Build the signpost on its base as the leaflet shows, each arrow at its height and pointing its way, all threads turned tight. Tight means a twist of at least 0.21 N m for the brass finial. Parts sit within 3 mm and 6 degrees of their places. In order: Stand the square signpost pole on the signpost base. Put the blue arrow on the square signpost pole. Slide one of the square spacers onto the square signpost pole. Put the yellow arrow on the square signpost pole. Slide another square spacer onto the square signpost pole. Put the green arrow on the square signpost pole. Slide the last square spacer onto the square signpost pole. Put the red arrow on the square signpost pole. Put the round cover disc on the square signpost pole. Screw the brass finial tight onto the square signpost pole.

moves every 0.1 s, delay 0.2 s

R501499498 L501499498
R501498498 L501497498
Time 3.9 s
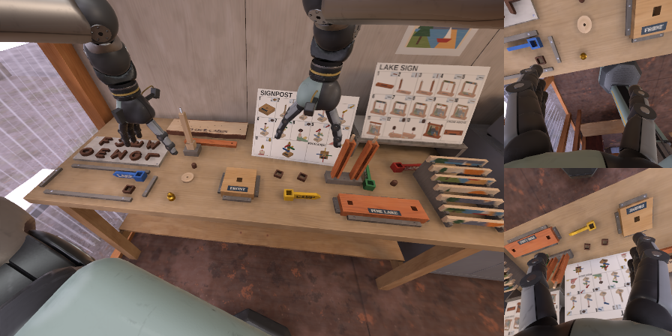C547 R539581349501600499407501538126t500425645i523574647m500574647r477574647e566502277 L429594358500600500592500462126t500576645i523426647m500426647r477426647e391506294

R501494498e498496502 L500493499e502494502
R500488498e498490502 L500488499e501489502
R500483498e498485502 L501483498e501484503
R501480498e497482502 L501479498e502480502
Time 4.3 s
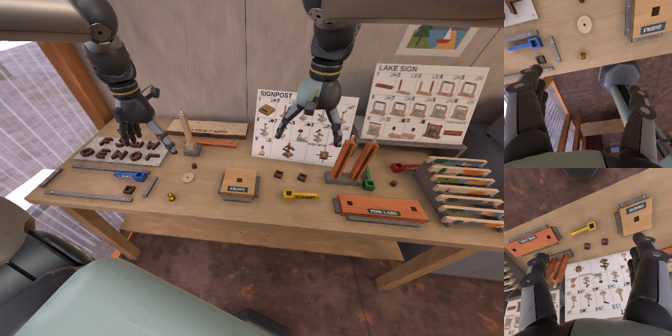C547 R539580349501600499407501538126t500425645i523574647m500574647r477574647e566502276 L429594358500600500592500462126t500576645i523426647m500426647r477426647e391506294

R501475498e496480501 L500474498e503477501
R501473498e495479500 L500473498e503477501
R500477498e496481501 L501477498e502479502
R500478498e497481501 L501477499e502479502
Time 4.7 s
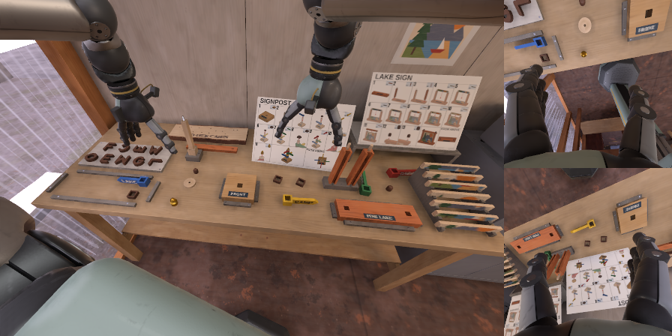C547 R539579349501600499407501538126t500425645i523574647m500574647r477574647e565502276 L429593357500600500592500462126t500576645i523426647m500426647r477426647e391506294

R501480498e498482502 L501479499e502480502
R501479498e498482502 L501479498e502480502
R501480498e498482502 L500480498e501480502
R501479498e497481502 L500479498e501480502
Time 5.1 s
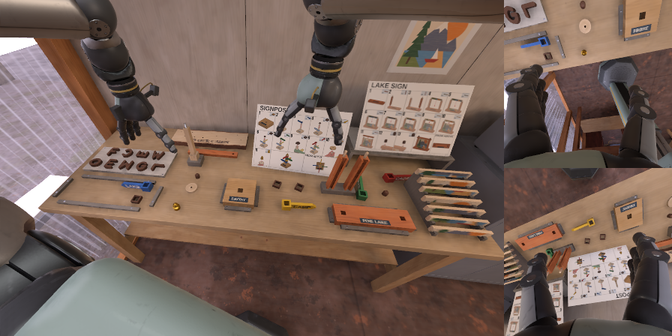C547 R539579349501600499407501538126t500425645i523574647m500574647r477574647e565503276 L429593358500600500592500462126t500576645i523426647m500426647r477426647e392507294

R501478498e497481501 L501478498e502479502
R501479498e497481502 L501479498e502480502
R501480498e498482502 L501479498e501480503
R501478498e497481502 L501477498e502479502
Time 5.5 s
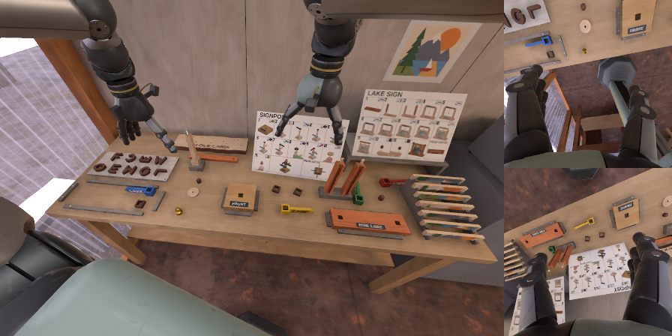C547 R539579349501600499407501538126t500425645i523574647m500574647r477574647e565503276 L429593358500600500592500462126t500576645i523426647m500426647r477426647e392507294

R500478498e497481502 L500478499e502479502
R500479498e497481502 L500478498e502479502
R501480498e498481502 L501479498e501480503
R501479498e497481502 L501478498e502479503
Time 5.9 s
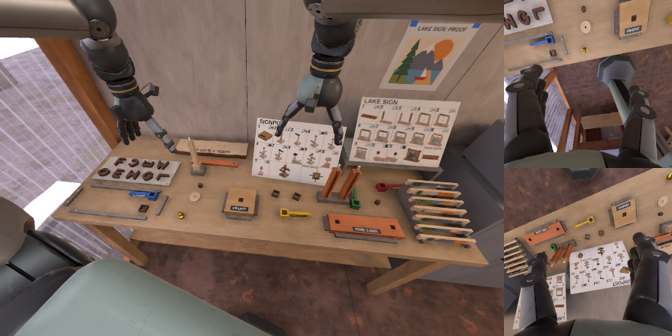C547 R539579349501600499407501538126t500425645i523574647m500574647r477574647e565503276 L429593358500600500592500462126t500576645i523426647m500426647r477426647e392507294

R501478498e497481502 L501478498e502479502
R501480498e498481502 L501480498e501480503
R501485498e501483503 L501485498e500482504
R501491497e500490503 L500491498e501489504
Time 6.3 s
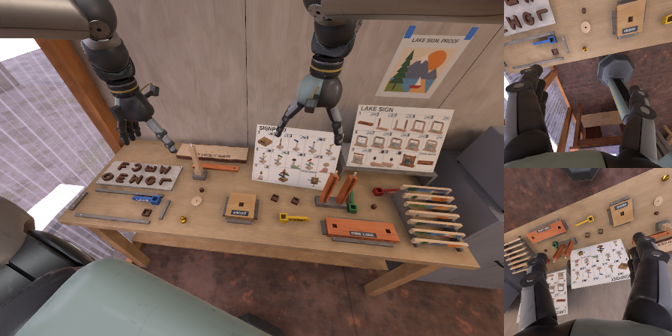C547 R539579349501600499407501538126t500425645i523574647m500574647r477574647e565503276 L429593357500600500592500462126t500576645i523426647m500426647r477426647e392507294

L500496499
hold
hold
hold
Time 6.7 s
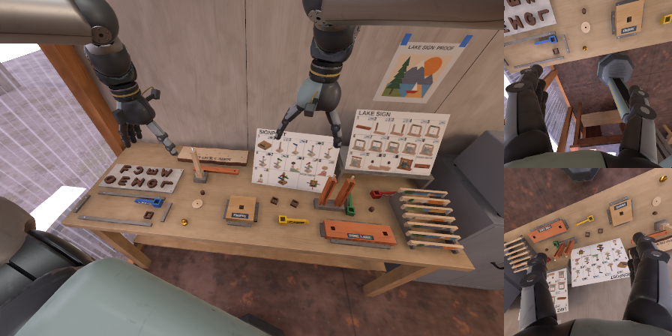C547 R539581349501600499407501538126t500425645i523574647m500574647r477574647e566502276 L429595357500600500592500462126t500576645i523426647m500426647r477426647e391507294

hold
R501499498
L500498498
L498499498500499499500
L495501498500497499500
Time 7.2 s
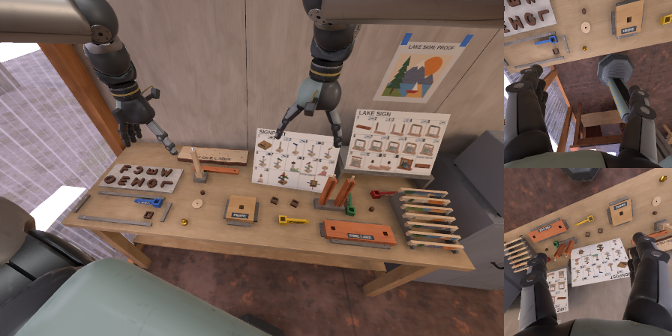C547 R539581349501600499407501538126t500425645i523574647m500574647r477574647e566502276 L429594357500600500592500462126t500576645i523426647m500426647r477426647e391506294

L492502497500496498500
L490503496501495497500
L488505495500494497500e490508494
L487507495500493496500e490508494
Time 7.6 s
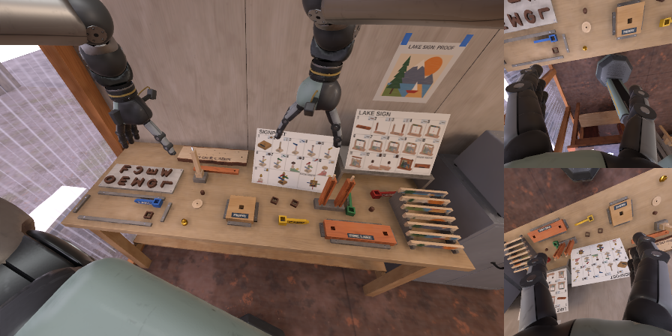C547 R539581349501600499407501538126t500425645i523574647m500574647r477574647e566502276 L426595357503600500594497466126t500576645i523426647m500426647r477426647e387510292

L486509495500493495500e488512493
L486512493499492495500
L487515493498491494500
L489518493498491493500
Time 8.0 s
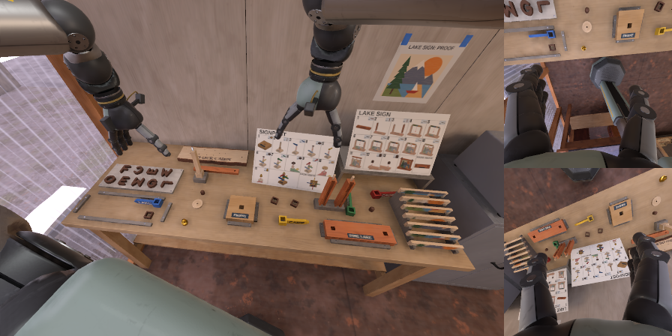C547 R539581349501600499407501538126t500425645i523574647m500574647r477574647e566502277 L421599356509600500596492474126t500576645i523426647m500426647r477426647e383513289

L492521492498492493500
L496524491497492492500
L500527490496492492500e486530498
L506529490496493492500e487535500
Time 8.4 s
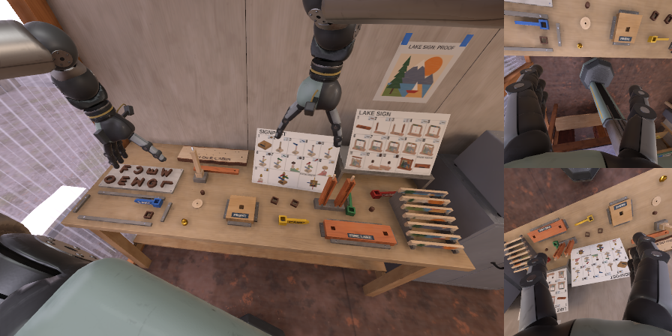C547 R539581349501600499407501538126t500425645i523574647m500574647r477574647e566502276 L417607354519598499597481487126t500576645i523426647m500426647r477426647e376523286

L512531491496495491500e490537503
L517532492495496491500e493539507
L524532492494497491500e497538511
L530531493494498492500e501539515
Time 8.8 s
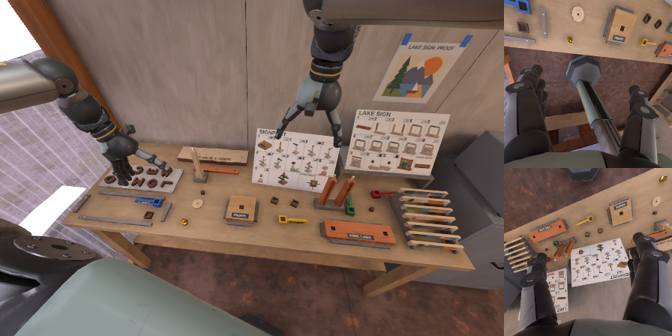C547 R539581349501600499407501538126t500425645i523574647m500574647r477574647e566502277 L421622350534594494594466500126t500576645i523426647m500426647r477426647e370541286

L535530493494500493500e504538518
L540527494494502493500
Re496501502 L543525493495503494500e511534524
L545522494495504496500e515529525
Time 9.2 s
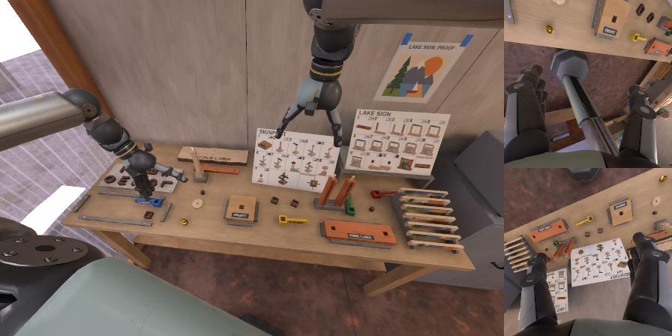C547 R539580349501600499407501538126t500425645i523574647m500574647r477574647e566502276 L432633348544589487590456505126t500576645i523426647m500426647r477426647e370553290

L548519494496506497500e519523531
L547516493496508498500e523520533
L544512494497508500500e525512533
L541510494498508502500e527507533
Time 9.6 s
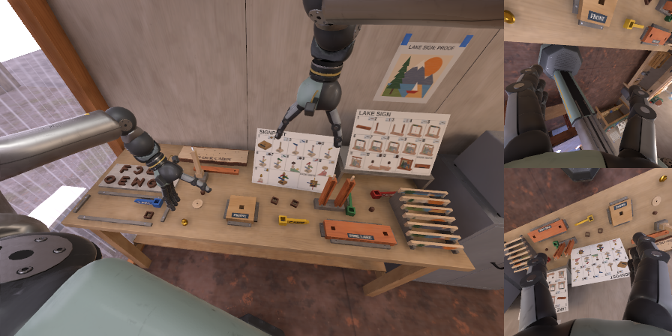C547 R539581349501600499407501538126t500425645i523574647m500574647r477574647e566502276 L452644346549584477587451502126t500576645i523426647m500426647r477426647e376565301

L537507496500509504500e528501530
L532505496500509505500e530499530
L527503498501509506500e530493527
L523502499503508507500e530488528
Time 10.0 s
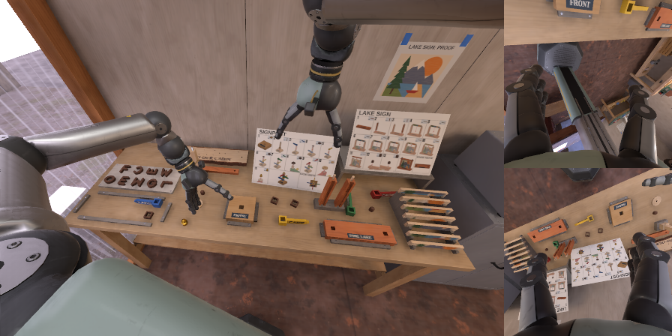C547 R539581349501600499407501538126t500425645i523574647m500574647r477574647e566502276 L469649343543585468588453492126t500576645i523426647m500426647r477426647e387568314

L518500502504508508500e530484525
L512498504504508509500e530482522
L508497507505506510500e529479520
L504496509506505510500e526479516
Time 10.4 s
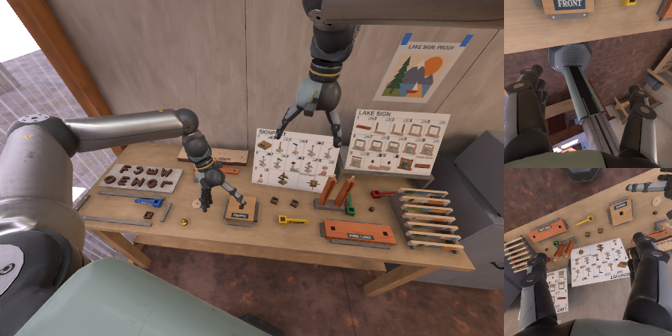C547 R539581349501600499407501538126t500425645i523574647m500574647r477574647e566502276 L479650344529589466590463479126t500576645i523426647m500426647r477426647e400564325

L501494510507505510500e524477513
L498493511507505509500e524476510
L496492512506504509500e524477509
L495491513506503509500e522480507
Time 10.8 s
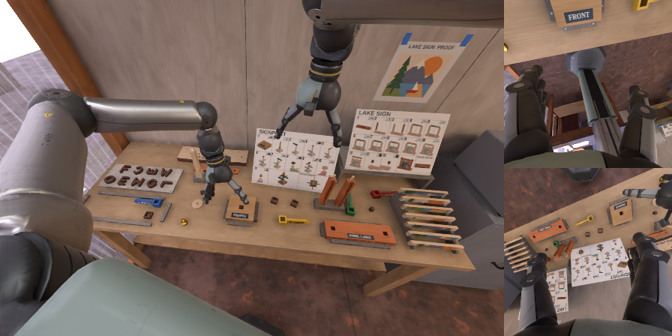C547 R538581349501600499407501538126t500425645i523574647m500574647r477574647e565502276 L480649348513595472593479469126t500576645i523426647m500426647r477426647e410554332

L494491512506502508500e517480504
L494491511506502507500e516483503
L494490510505501506500e514484502
L494492508504501505500e513488502
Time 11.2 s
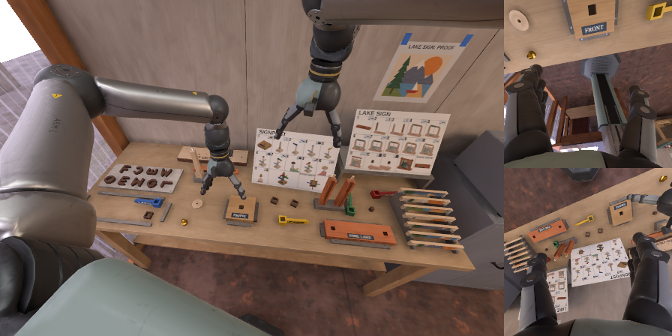C547 R538581349501600499407501538126t500425645i523574647m500574647r477574647e565502276 L477646354499598481593494463126t500576645i523426647m500426647r477426647e418544334

L496493506504501504500e510490501
L497494505503500503500e508493501
L498496502502500502500
hold
